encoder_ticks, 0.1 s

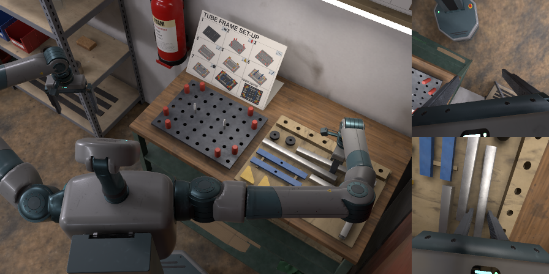R joints 71 98 -86 89 -87 75 -67, 368 -751 29, 0 0 -100, 85 -52 0, 41. L joints 115 47 -102 115 -72 89 -114, 524 236 238, 0 0 -100, 0 100 0, 128. Torso joints 709. Base. Camera -490 -259 1510, 57 1 -82, -2 -100 -2
2854,3160,1072,3064,1054,2901,1284,41,3358,2587,892,3361,1231,3064,754,128,709,0,0,2048

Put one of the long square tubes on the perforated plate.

2853,3158,1071,3062,1056,2901,1282,1,3358,2586,892,3361,1231,3064,754,128,709,0,0,2048
